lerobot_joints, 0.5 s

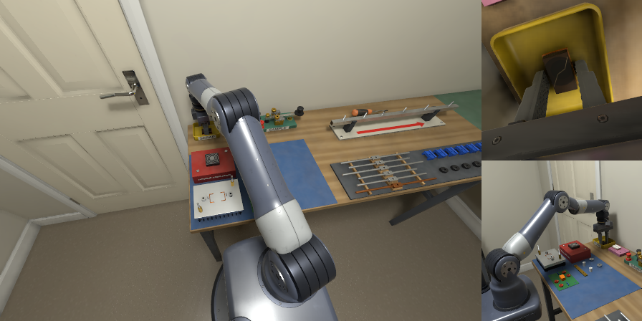R joints -17 65 38 0 78 -73, 671 191 20, 0 0 -100, -100 -2 0, 33. Torso joints 408. Base. Camera 15 142 624, 59 -10 -80, -17 -99 0
{"j1.pos": -17.5, "j2.pos": 64.5, "j3.pos": 37.7, "j4.pos": -0.3, "j5.pos": 77.5, "j6.pos": -73.5, "grip.pos": 30, "t1.pos": 408.2, "forward.pos": 0.0, "left.pos": 0.0, "turn_left.pos": 0.0}

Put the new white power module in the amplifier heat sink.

{"j1.pos": -16.4, "j2.pos": 61.8, "j3.pos": 36.3, "j4.pos": -0.3, "j5.pos": 81.6, "j6.pos": -74.3, "grip.pos": 30, "t1.pos": 408.2, "forward.pos": 0.1, "left.pos": 0.0, "turn_left.pos": 0.0}
